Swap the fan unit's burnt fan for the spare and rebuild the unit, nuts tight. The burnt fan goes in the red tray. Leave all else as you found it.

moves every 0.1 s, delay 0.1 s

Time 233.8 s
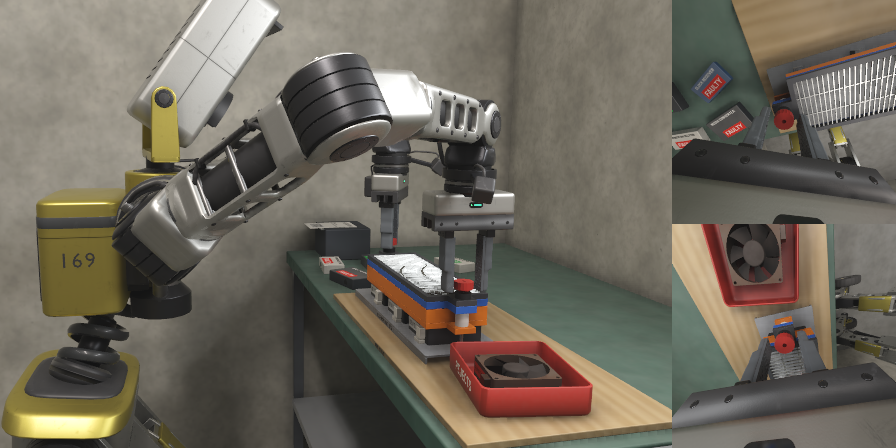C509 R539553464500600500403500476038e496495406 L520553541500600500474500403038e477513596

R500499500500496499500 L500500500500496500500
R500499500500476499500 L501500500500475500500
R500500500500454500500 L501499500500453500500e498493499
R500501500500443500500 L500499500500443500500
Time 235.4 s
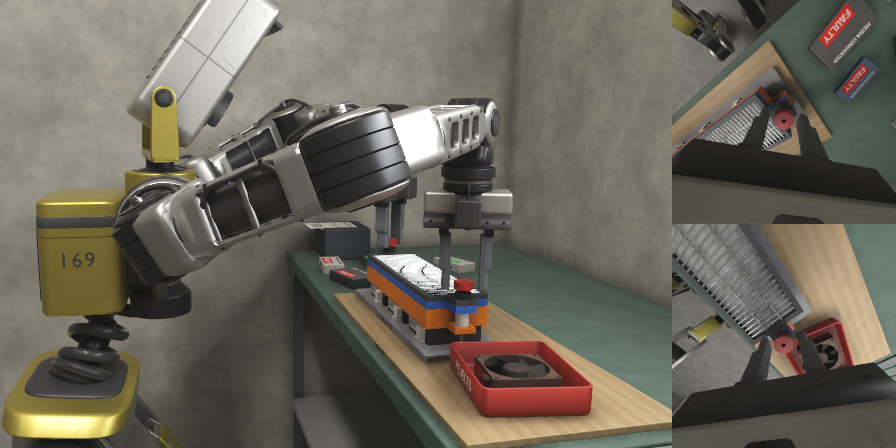C509 R539553464500600501599500516038e501507403 L520553541500600500528500596038e472499594

R500500500500441500500e502504500 L500500500500440500500e495488496
R499501500500442500500 L499500500500440500500
R500500500500442499500 L500499500500440500500e495487494
R500500500500441499500 L500500500500440500500
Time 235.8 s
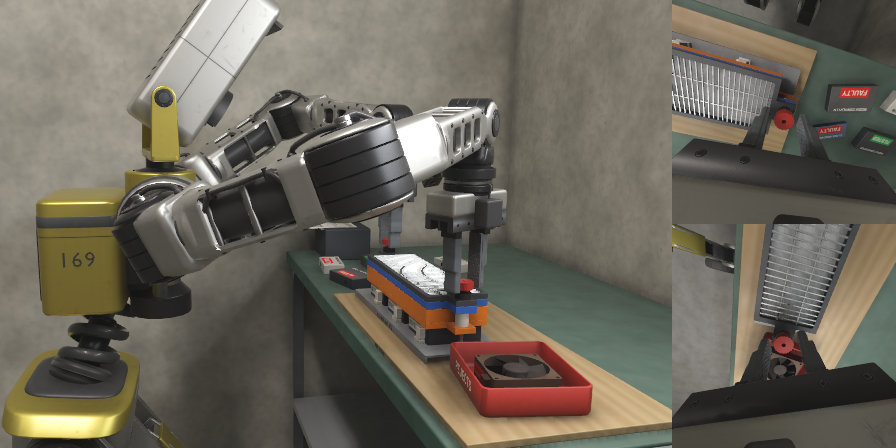C509 R539553464501600501551499586038e502510403 L520553541500600500442500582038e470494592

R500500500500441500500 L500500500500441500500e494486493
R500500500499442500500 L500500500500441500500
R500500500499442500500e502503501 L500499500500440500500e493486491
R500500500500441500500 L500500500500440500500
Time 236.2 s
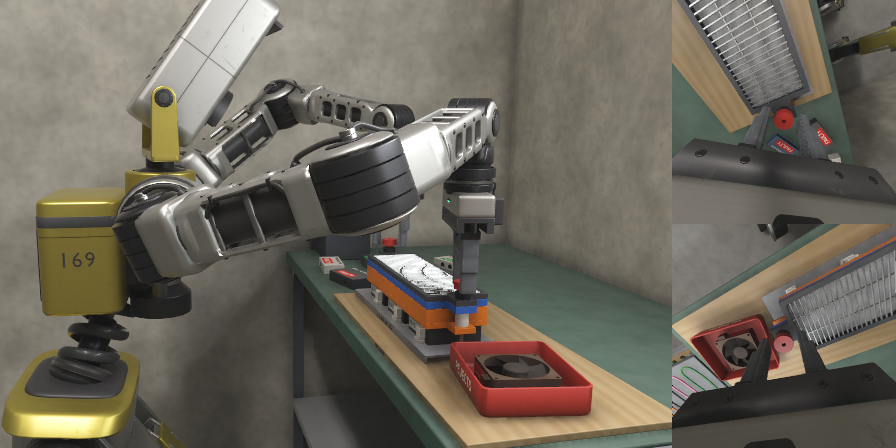C509 R539553464500600500478500598038e503512403 L520553541500600500402500518038e467488588

R500499500500445500500 L500500500500445500500e493486490
R500500500500466499500 L500500500500465499500
R500500501500488499500
R500500500500498500500 L500500500500498500500
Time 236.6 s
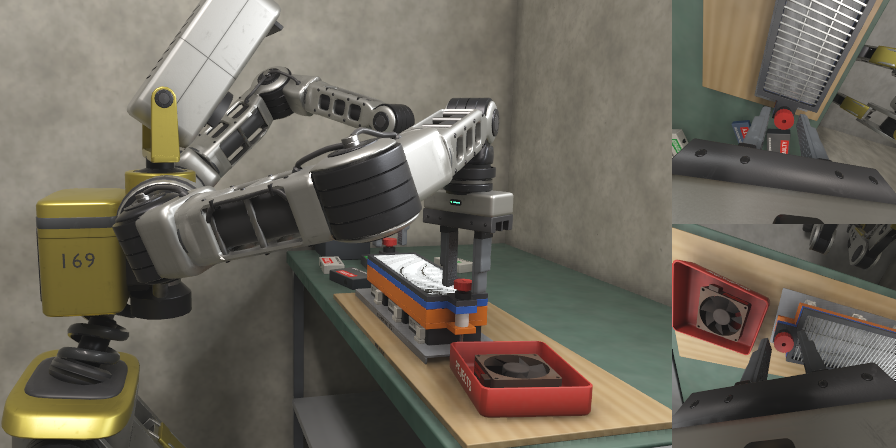C509 R539553464501600501432500573038e503513403 L520553541500600500406500466038e465484586

hold
hold
R500500500500500500462 L500500500500501500462
hold
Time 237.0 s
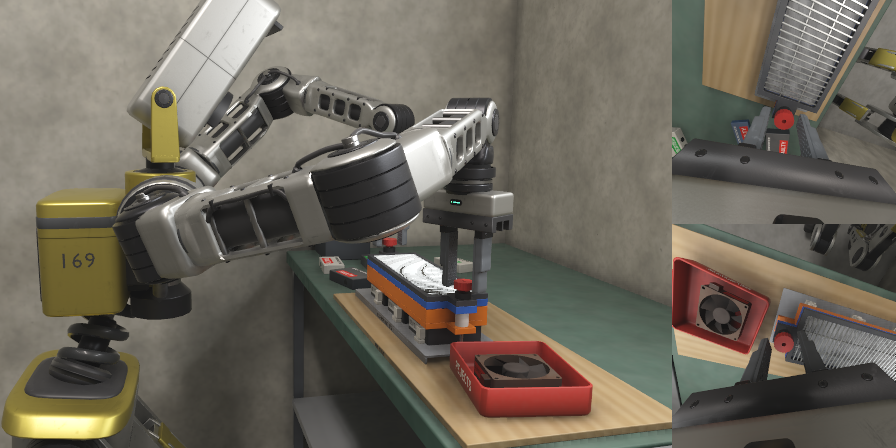C509 R539553464500600501432500573026e503513403 L520553540500600500406500466025e465484585

hold
hold
R500501500500505500500 L500500500500504500500
R500501500500525500500 L500500500500524500500
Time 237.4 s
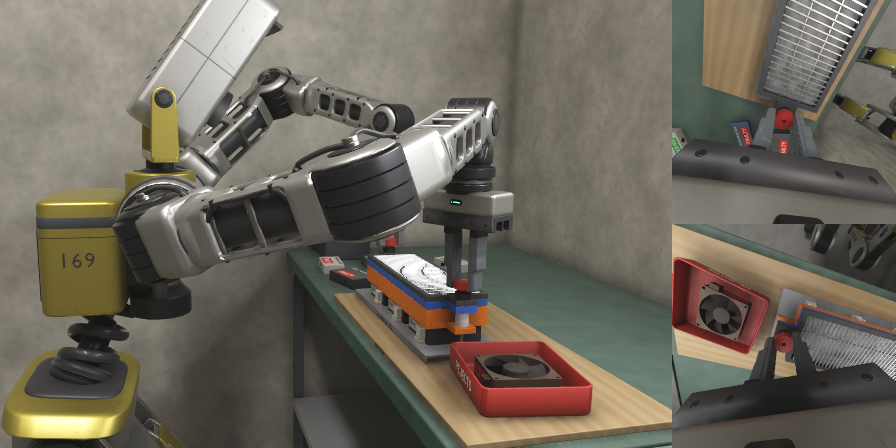C509 R539553464500600501437500578023e503513403 L520553540500600500404500472024e466484586

R500501500500547500500e498494500 L500500500500547500500
R500501500500557500500 L500500500500558500500
R500501500500559501500 L500500500500559500500e506513509
R500501500501560501500 L500500500500559500500
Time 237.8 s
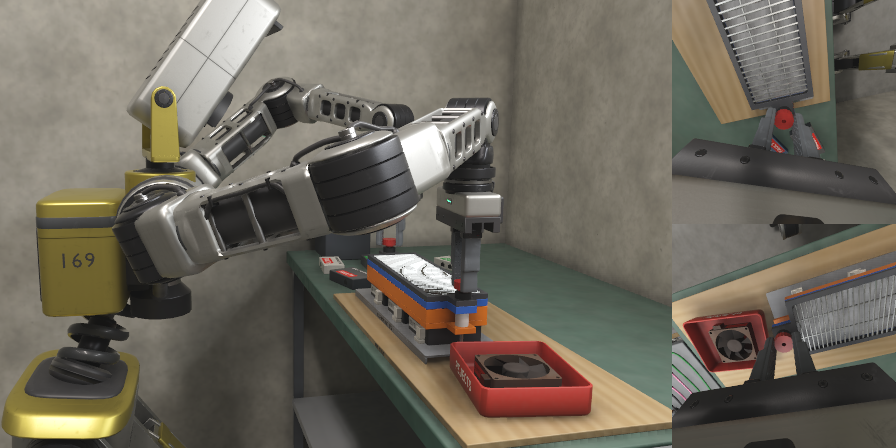C509 R539553464500600500504500600023e503511403 L520553541500600500410500543024e468490590

R500501500501560500500 L500500500500560500500e505513507
R500501501501560500500e497493500 L500500500500560500500
R500501501501560500500 L500500500500560500500
R500501501501559500500 L500500500500560500500e506512504
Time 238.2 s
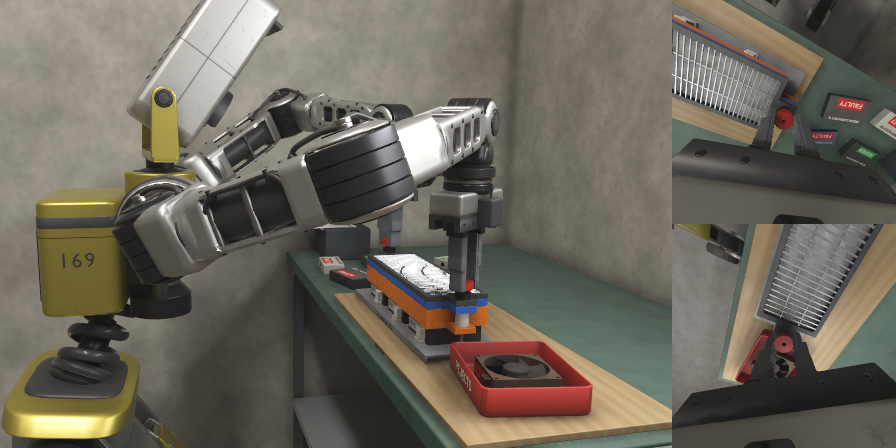C509 R539553464500600500587500550023e502508403 L520553541500600500488500599024e470496593

R500501501501559500500 L500500500500559500500
R500501501501560500500 L500500500500559500500e505511503
R500501501501560500500e497492501 L500500500500560500500
R500501501501560500500 L500500500500560500500
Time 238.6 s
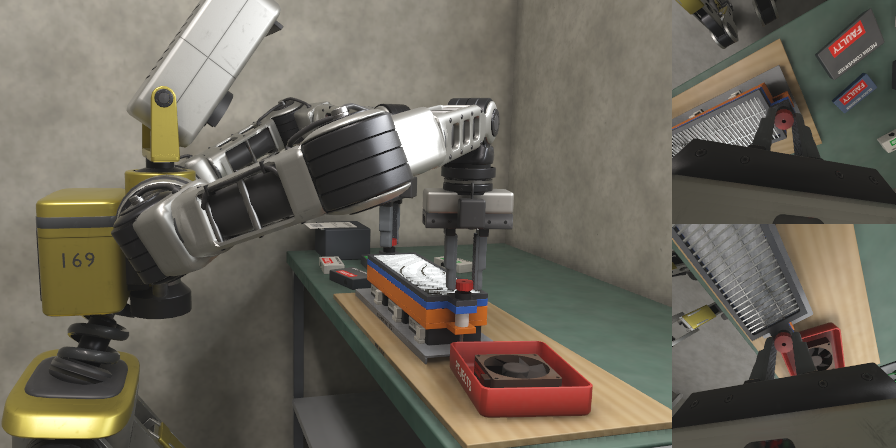C509 R539553464500600500594500465023e501506403 L520553541500600500569500572024e472501595

R501501501501560500500 L500500500500560500500e505510501
R501501501501560500500 L500500500500560500500
R501501501501560500500 L500500499500559500500e504509501
R501501501501559500500 L500500499500559500500
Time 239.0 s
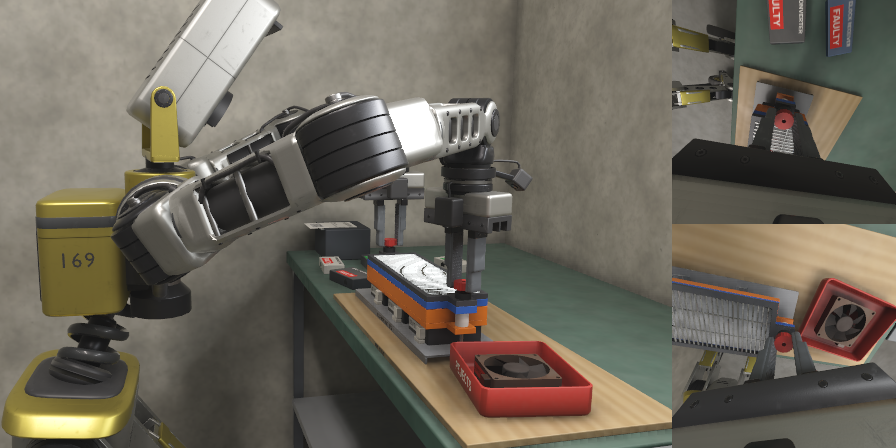C509 R539553464500600500532500405023e500503403 L520553541500600500600500493024e474505596

R501501501501559500500e496490502 L500500499500560500500e503508501
R501501501501560500500 L500500499500560500500
R501501501501560500500 L500500500500560500500e503507500
R501501500501560500500 L500500500500560500500
